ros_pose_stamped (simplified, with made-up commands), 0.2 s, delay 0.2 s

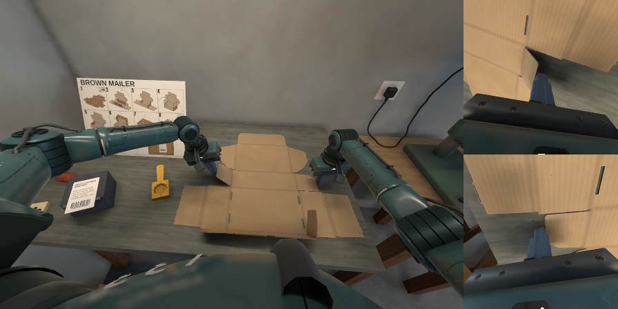R 595 -181 12, 1 -1 -100, -33 94 -1, 0. L 516 199 54, 16 -28 -95, -21 93 -31, 0. Base. Head 15 46. Camera 106 22 589, 67 18 -72, 26 -96 0
right_pose: {position: {x: 0.5946, y: -0.1815, z: 0.0121}, orientation: {x: -0.167, y: 0.986, z: -0.005, w: 0.003}}
right_gripper: {position: 0.0000}
left_pose: {position: {x: 0.5157, y: 0.1992, z: 0.0545}, orientation: {x: -0.116, y: 0.980, z: -0.149, w: 0.063}}
left_gripper: {position: 0.0000}
base: {forward: 0.0000, left: 0.0000, turn_left: 0.000}
head: {pan: 0.266, tilt: 0.801}

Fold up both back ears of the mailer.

right_pose: {position: {x: 0.5935, y: -0.1780, z: 0.0101}, orientation: {x: -0.170, y: 0.985, z: 0.000, w: 0.001}}
left_pose: {position: {x: 0.5253, y: 0.1582, z: 0.0654}, orientation: {x: -0.095, y: 0.970, z: -0.223, w: 0.019}}
base: {forward: 0.0000, left: -0.0001, turn_left: 0.000}
